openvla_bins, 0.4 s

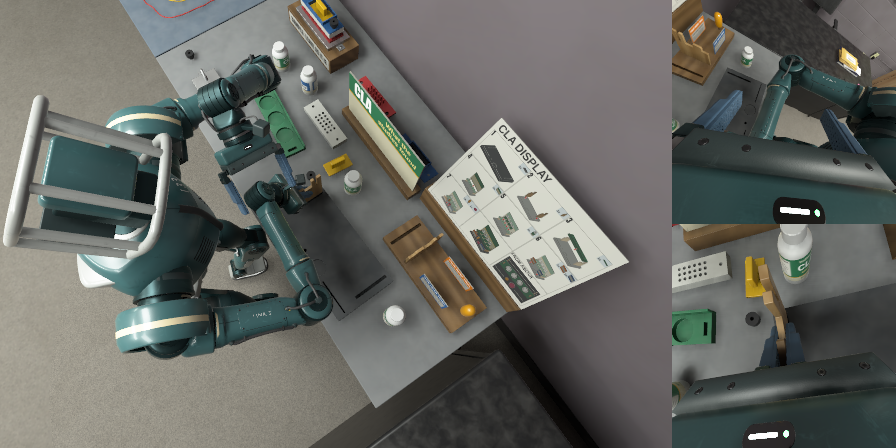R -87 -95 1160, 51 -12 85, 58 78 -23, 8. L -143 -62 817, 38 85 37, -75 52 -41, 110. Base. Camera 2005, -1 -28 -96

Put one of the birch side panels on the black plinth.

128 132 142 128 128 128 0 128 128 128 128 128 128 255 128 128 128
